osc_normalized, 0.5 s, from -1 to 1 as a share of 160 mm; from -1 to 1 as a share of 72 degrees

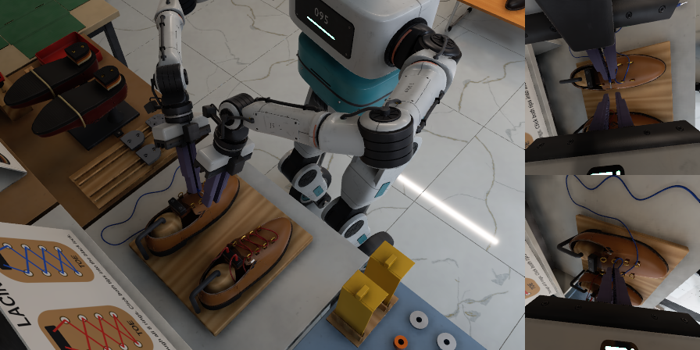R 554 49 130, 22 51 -83, -92 -18 -36, 4. L 540 107 138, 37 -3 -93, -92 -17 -36, 15. Base. Camera 737 679 1071, -29 -49 -82, -82 57 -4

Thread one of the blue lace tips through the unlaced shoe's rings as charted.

[0.065, -0.011, 0.042, -0.182, -0.036, -0.071, 0.99, 0.082, 0.029, -0.019, -0.241, -0.049, -0.094, 0.77, 0.000, 0.000, 0.000]
